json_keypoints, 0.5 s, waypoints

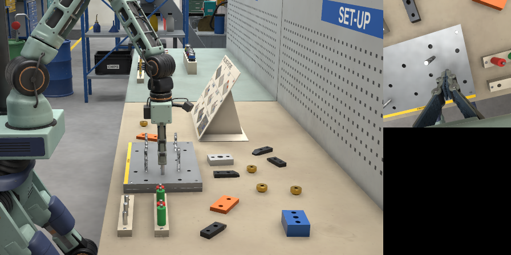R 422 -63 82, 2 1 -100, 1 -100 -1, 0. Base. Camera 417 -1542 630, 6 95 -29, 100 -6 1
{"arm": {"points": [420.4, -63.8, 201.8, 422.3, -53.0, 81.9, 422.5, -73.0, 81.8]}, "base": [0.0, 0.0, 0.000]}

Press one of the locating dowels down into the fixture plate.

{"arm": {"points": [420.0, -64.9, 209.4, 421.9, -53.9, 89.5, 422.0, -73.9, 89.3]}}
